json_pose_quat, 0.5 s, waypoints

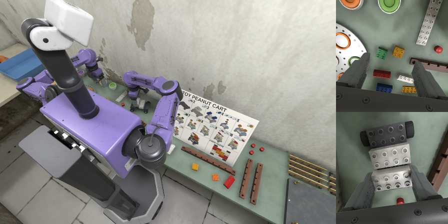R 414 156 63, 0 0 -100, -92 -39 0, 63. L 356 414 150, 0 -1 -100, 4 -100 1, 78. Base. Camera -94 -416 896, 51 33 -79, 53 -85 0
{"right": {"position": [0.414, 0.156, 0.063], "rotation": [0.000, 0.832, -0.555, 0.002], "gripper": 0.063}, "left": {"position": [0.356, 0.414, 0.150], "rotation": [0.003, 1.000, 0.018, 0.000], "gripper": 0.078}, "base": [0.000, 0.000, 0.000]}

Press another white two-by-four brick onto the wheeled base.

{"right": {"position": [0.413, 0.149, 0.055], "rotation": [0.004, 0.835, -0.551, -0.001], "gripper": 0.053}}
